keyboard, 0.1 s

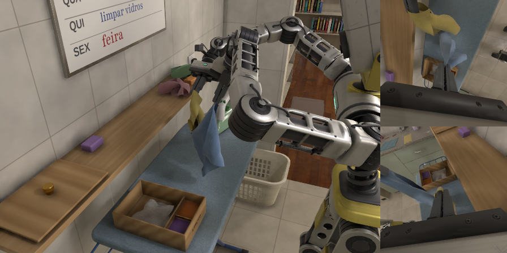R 8 456 1041, -44 57 -69, -84 0 54, 2. L 78 421 903, -34 93 15, 86 37 -36, 2. Base. Camera 1653, -1 50 87, 100 2 0

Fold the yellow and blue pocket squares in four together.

R> x1 L> z2
